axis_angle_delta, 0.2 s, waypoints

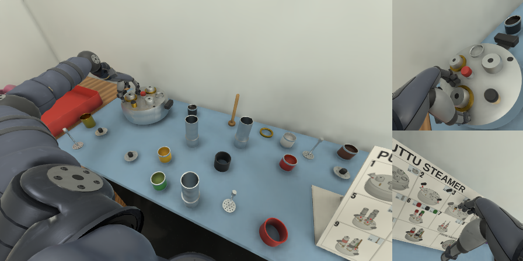R 451 -401 239, 0 0 -100, 100 0 0, 96, tips 15 -12 123, 21 106 124, 4 106 125, -13 107 122, -28 104 102. L 480 690 105, 0 -1 -100, -100 0 0, 68, tips 15 -4 125, 24 -87 126, 6 -87 125, -10 -42 59, -21 -40 54. Base. Head 35 45. Camera 117 47 534, 58 41 -71, 57 -82 0

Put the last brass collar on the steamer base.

right thumb: 0.0 0.0 0.0
left position: 0.1 -0.1 1.9; gripper: 6.7; thumb: 0.0 -0.1 0.0; index: 0.0 -0.1 0.0; middle: 0.0 -0.1 0.0; ring: 0.0 0.1 0.4; little: 0.0 0.0 0.2
base: 0.0 0.0 0.0
